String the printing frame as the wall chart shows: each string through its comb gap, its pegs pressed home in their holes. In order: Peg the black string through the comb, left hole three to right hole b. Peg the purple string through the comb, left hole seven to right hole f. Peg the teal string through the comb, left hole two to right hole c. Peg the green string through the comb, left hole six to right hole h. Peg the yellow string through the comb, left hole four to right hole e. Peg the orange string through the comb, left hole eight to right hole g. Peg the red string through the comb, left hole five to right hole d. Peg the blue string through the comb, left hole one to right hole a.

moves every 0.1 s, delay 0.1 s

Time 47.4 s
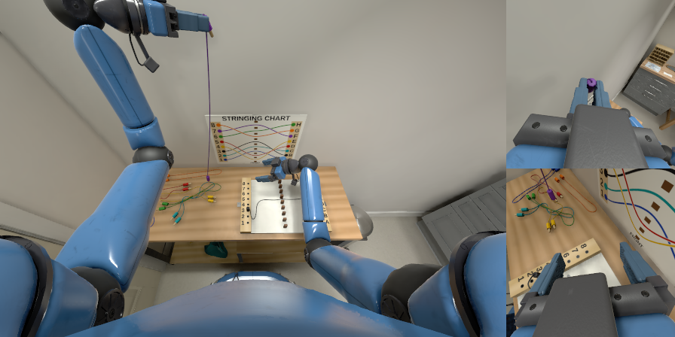C553 R508664370423557528534500594094e553650276 L472524382580521556558500418014e428591330

hold
L500500500
hold
hold
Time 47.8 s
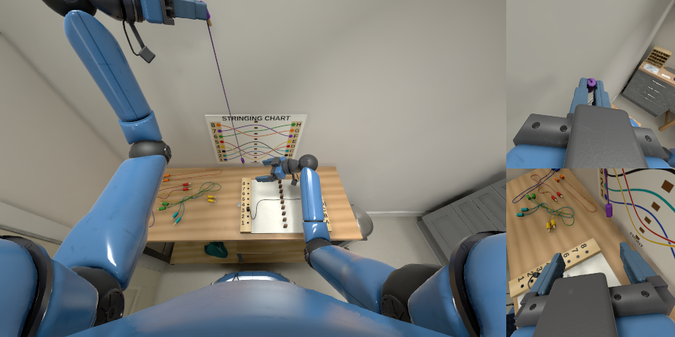C553 R509664370423558528534500594094e553650276 L472524382580520557558500418014e428589330

hold
hold
hold
hold
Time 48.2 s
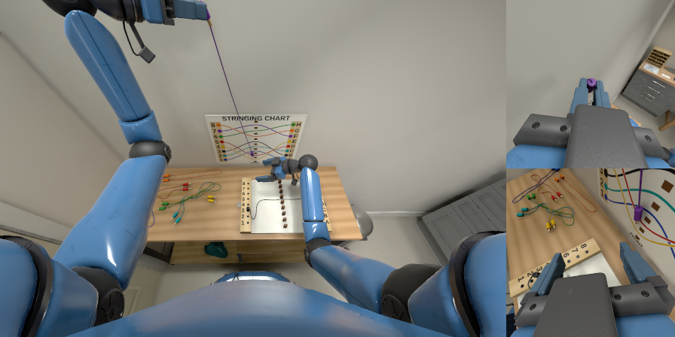C553 R509664370423558528534500594094e553650276 L472524382580520557558500418014e428589330

hold
L500499500
hold
hold
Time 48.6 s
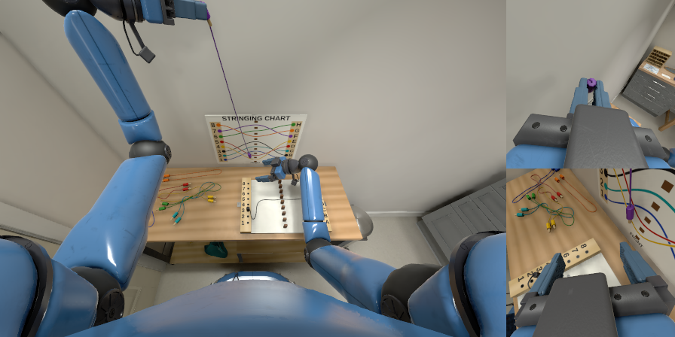C553 R509664370423558528534500594094e553650276 L472524382580520557558500418014e428589330

hold
hold
hold
hold
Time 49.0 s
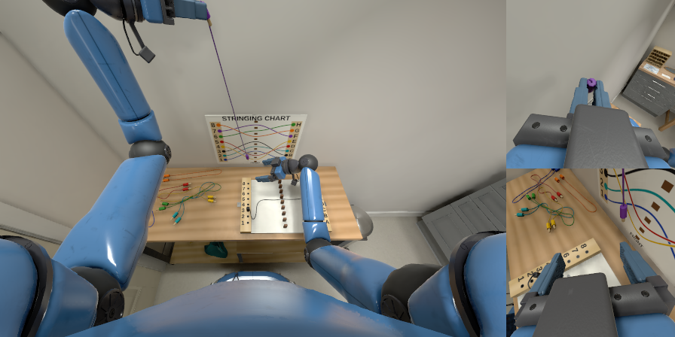C553 R509664370423558528534500594094e553650276 L472524382580520557558500418014e428589330

hold
hold
hold
hold
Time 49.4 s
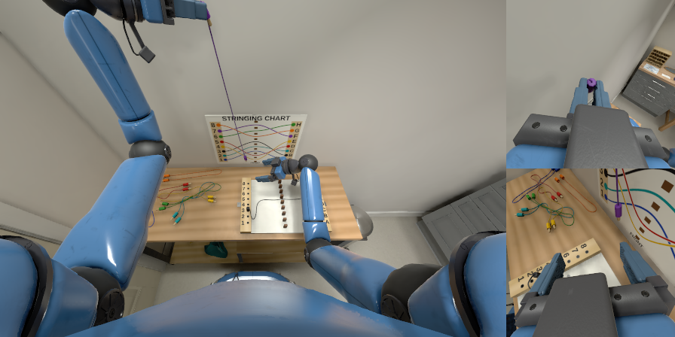C553 R509664370423558528534500594094e553650276 L472524382580520557558500418014e428589330

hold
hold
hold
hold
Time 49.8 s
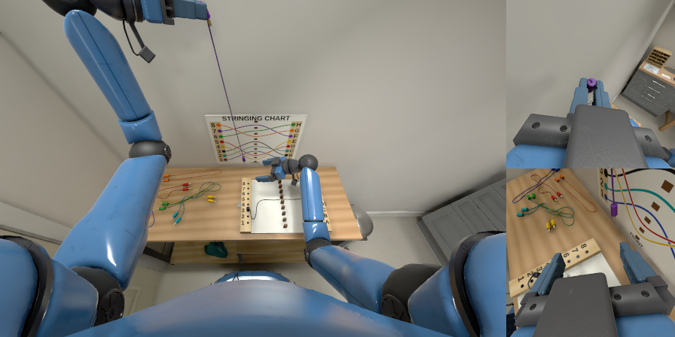C553 R509664370423558528534500594094e553650276 L472524382580520557558500418014e428589330

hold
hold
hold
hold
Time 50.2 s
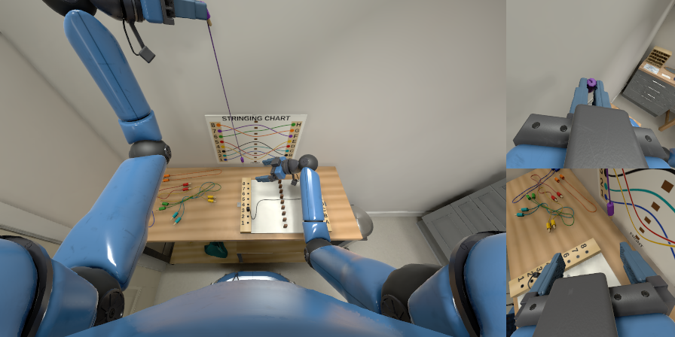C553 R509664370423558528534500594094e553650276 L472524382580520557558500418014e428589330

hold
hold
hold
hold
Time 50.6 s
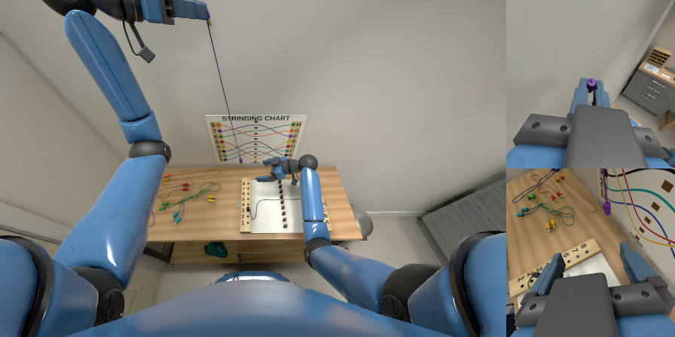C553 R509664370423558528534500594094e553650276 L472524382580520557558500418014e428589330

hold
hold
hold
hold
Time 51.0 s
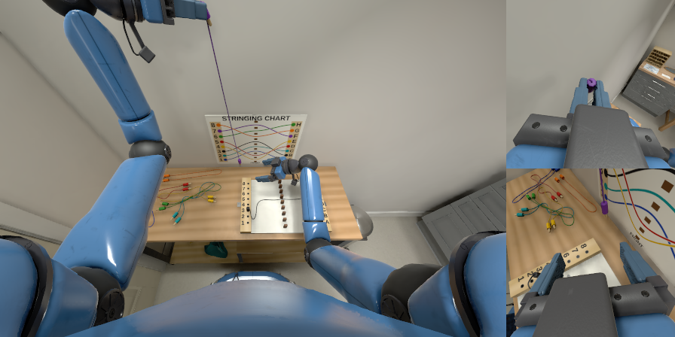C553 R509664370423558528534500594094e553650276 L472524382580520557558500418014e428589330

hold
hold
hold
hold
